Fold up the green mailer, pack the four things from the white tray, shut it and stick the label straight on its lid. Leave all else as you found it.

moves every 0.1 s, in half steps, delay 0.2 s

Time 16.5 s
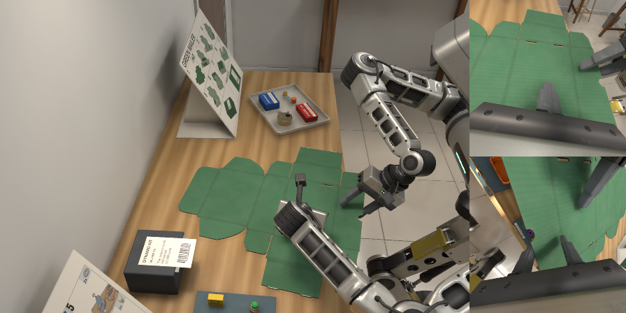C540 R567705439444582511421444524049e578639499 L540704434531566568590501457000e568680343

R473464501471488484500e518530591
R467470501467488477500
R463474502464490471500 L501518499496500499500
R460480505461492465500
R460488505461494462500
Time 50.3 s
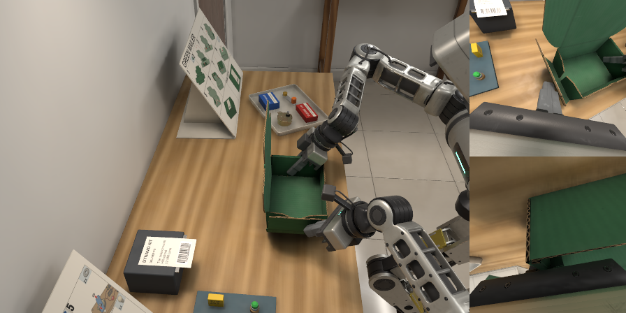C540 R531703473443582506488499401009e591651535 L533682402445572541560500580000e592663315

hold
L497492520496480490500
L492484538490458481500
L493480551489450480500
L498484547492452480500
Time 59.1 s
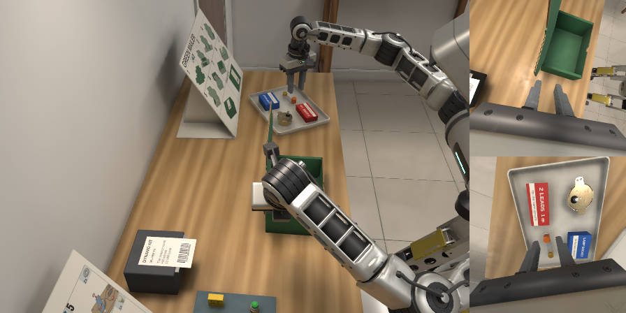C540 R545691564500600499410500456032e615652553 L515666404506585553599500488026e566654347

R499500499
hold
hold
hold
hold
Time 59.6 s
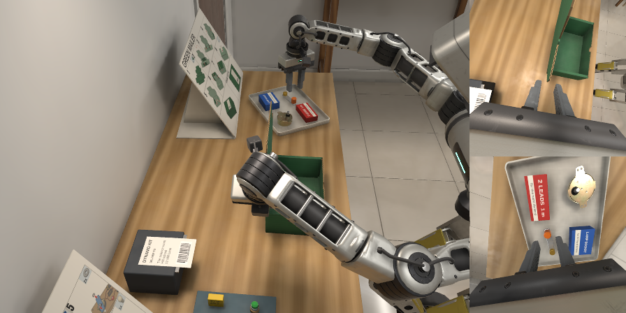C540 R545691564500600500410500457032e615652553 L509665406507585552599501486026e564652353

R500520500
R501542501
R503556503
R501554501
R500544500
R499532499500498500500
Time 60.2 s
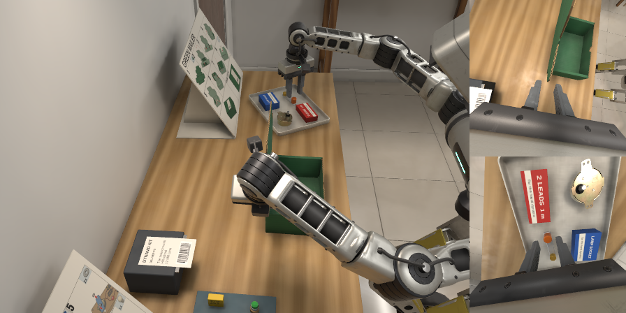C540 R545698564500600500410500457032e616655554 L509665406507585552599501486026e564652353

R500518500
R500506500500500500500
hold
R500500500500500500496
hold
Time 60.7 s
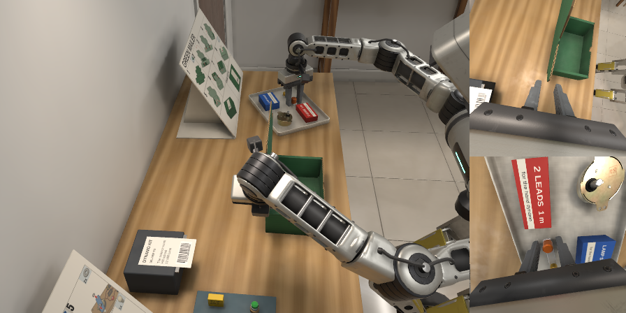C540 R545705564500600500410500456032e616658555 L509665406507585552599501486026e564652353

R500500500500500500496
hold
R500500500500500500496
hold
R500500500500500500496
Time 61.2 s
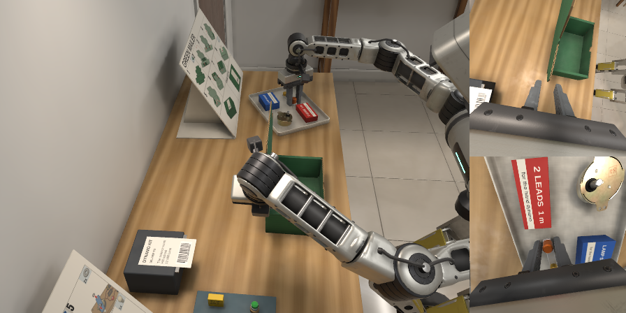C540 R545705564500600500410500456021e616658555 L509665406507585552599501486026e564652353

hold
R500500500500500500496
hold
R500500500500500500496
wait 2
R500468500
R500434497
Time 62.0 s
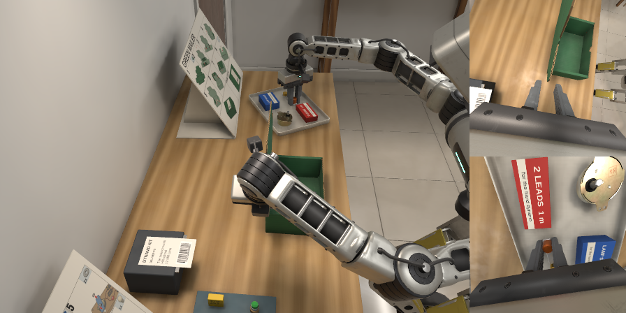C540 R545705564500600500410500456017e616658555 L509665406507585552599501486026e564652353

R499406482500504500500
R497400459500510500500
R493428421500522500500e488464487
R492462388500530500500
R493484374501534499500
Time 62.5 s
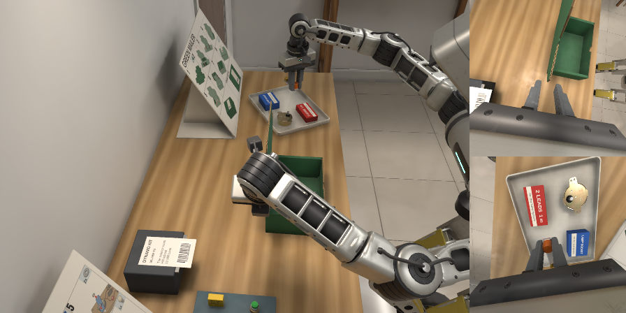C540 R545686558499600500408499461017e614652553 L509665406507585552599501486026e564652353

R493490371499534499500
R491492370499534499500
R490490371497534500500
R490488371499534501500
R491490373500534500500e453476457
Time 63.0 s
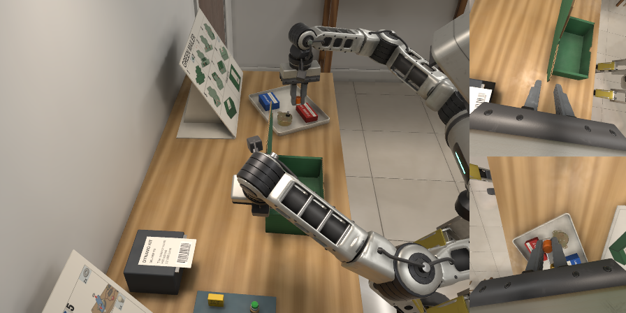C540 R542681521500600500400500494017e606646547 L509665406507585552599501486026e564652353

R493490371500534500500e451472450
R491492373500536500500e450474442
R491496373499536501500e449480435
R490500371497534500500e450480428
R490502371500534500500 L500500500
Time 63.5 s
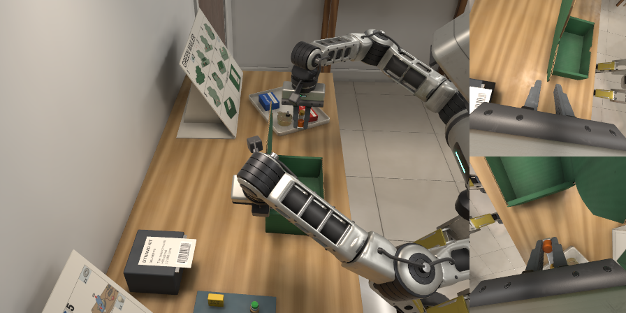C540 R540679487500600500403500525017e593640533 L509665406507585552599501486026e564652353

R491504373500534500500
R493504371499534501500
R493508377499534501500
R493526401500528500500
R494550431500520500500
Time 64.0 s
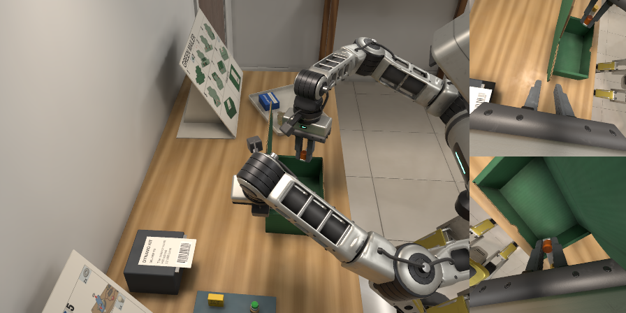C540 R538680453500600500416500554017e581637509 L509665406507585552599501486026e564652353

R495574466
R499586490
R500580500
R501564501
R500542500
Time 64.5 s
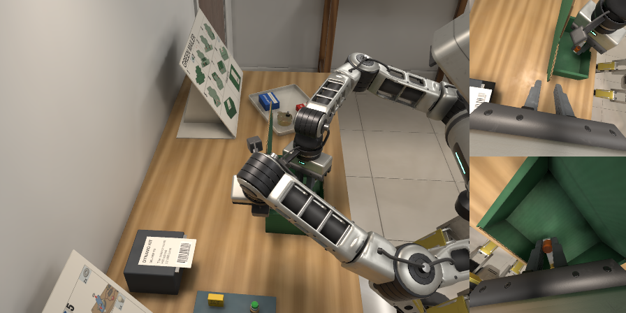C540 R537699444500600500421500561017e577644503 L509665407507585552599501486026e564652353

R500526500500500500510
R500512500500500500509
R500504500
hold
hold
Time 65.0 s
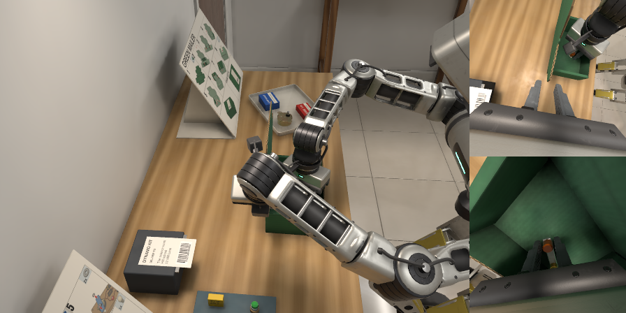C540 R537705444500600500421500561026e576648504 L509665406507585552599501486026e564652353

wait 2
R500470500
R500440500
R500416500
R501410504500502500505
R505416531497506503500
R512430561494510506510e531464559
